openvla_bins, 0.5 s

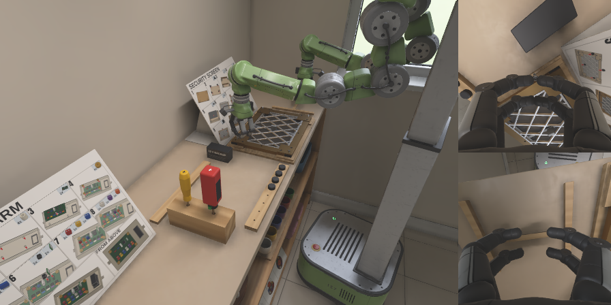R 389 -307 1512, 3 82 56, -53 49 -69, 36, tips 18 -26 131, 18 26 131, -18 26 131, -18 -26 131. L 50 -69 1154, 3 83 55, -46 -48 75, 3, tips 18 10 131, 18 -9 130, -18 -6 130, -18 6 130. Base. Camera 676, -3 -83 -56

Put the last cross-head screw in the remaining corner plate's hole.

128 128 128 128 128 128 72 128 128 128 128 128 128 128 128 128 128 128 128 124 119 166 128 149 142 0 128 128 128 128 128 128 128 128 128 128 128 128 128 128 128
